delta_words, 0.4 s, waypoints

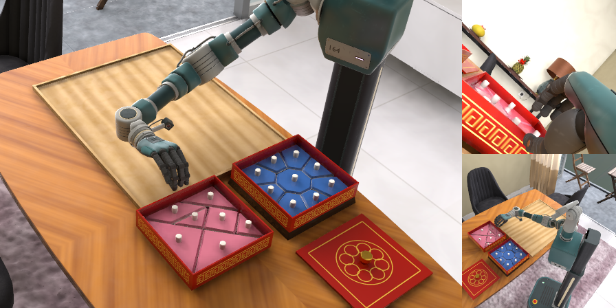R -27 1086 1156, 41 61 -68, 47 -78 -41, 32, tips 15 24 124, 21 70 125, 4 70 125, -12 71 122, -28 73 109. Base. Camera 1909, 6 65 76, 100 -9 0

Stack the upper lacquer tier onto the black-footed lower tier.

R right 6 down 49 near 6 tipaway 0 open 1t500500500i500501500m499500500r500500500l500500500 B500500500
